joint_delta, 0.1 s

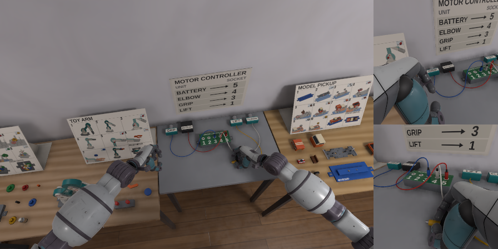R joints 23 34 -33 107 38 -48 42, 602 -73 0, -4 54 -84, 100 7 0, 0, tips 25 42 133, 28 69 135, 9 54 88. L joints 42 77 -47 118 65 -36 50, 590 315 180, -1 -46 -89, -100 1 0, 10, tips 24 -36 133, 26 -80 135, 9 -54 93. Torso joints 542. Base. Camera 186 162 1077, 55 0 -83, -12 -99 -8

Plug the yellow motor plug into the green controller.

R500500500499500501499500t500503499i501497499m500500497 L500500500500500500500501t500500500i500500500m500500500 B500500500
